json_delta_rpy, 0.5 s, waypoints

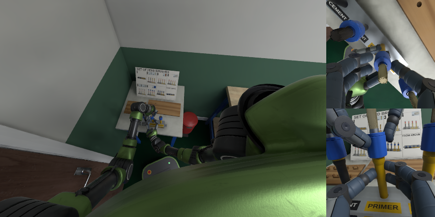R 485 -88 91, 92 -38 0, -38 -92 0, 9, tips 0 -13 145, 12 12 146, -12 13 146. L 491 -86 151, 0 -1 -100, 24 -97 1, 28, tips 0 25 144, 12 -20 145, -12 -20 145. Base. Head -22 60. Camera 94 -26 963, 46 -19 -87, -38 -92 0

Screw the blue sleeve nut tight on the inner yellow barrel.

{"right": {"position": {"x": -0.4, "y": -1.1, "z": -1.6}, "rotation": {"roll": 0.1, "pitch": 0.2, "yaw": 0.0}, "grip": 0.00, "thumb": {"thumb_x": 0.0, "thumb_y": 30.6, "thumb_z": -17.3}, "index": {"index_x": 0.0, "index_y": -26.7, "index_z": -14.0}, "middle": {"middle_x": 0.0, "middle_y": -27.9, "middle_z": -15.9}}, "left": {"position": {"x": 2.1, "y": -5.5, "z": 0.2}, "rotation": {"roll": -0.5, "pitch": -0.3, "yaw": 5.6}, "grip": 0.14, "thumb": {"thumb_x": 0.0, "thumb_y": 0.1, "thumb_z": 2.2}, "index": {"index_x": 0.0, "index_y": -3.9, "index_z": 1.5}, "middle": {"middle_x": 0.0, "middle_y": -4.1, "middle_z": 1.9}}, "base": {"forward": 0.0, "left": -0.2, "turn_left": 0.0}, "head": {"pan": 0.2, "tilt": -0.1}}
